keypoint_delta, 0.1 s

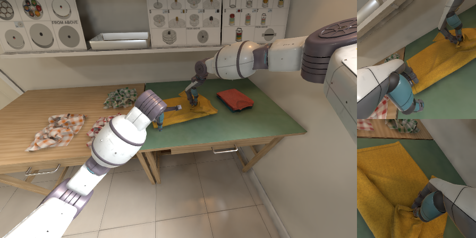R 110 513 652, 25 92 -29, -61 38 69, 0, tips 20 54 151, 31 67 155, 6 67 154. L -108 482 434, 1 100 0, 31 0 -95, 52, tips 21 -22 153, 30 -94 154, 6 -94 155. Base. Head -9 46. Camera 1322, 0 72 70, 100 0 0

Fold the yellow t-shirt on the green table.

R498499503t502492502i499502499m500503500 L500500500501501496498501505t500500500i500500500m500500500 E499500
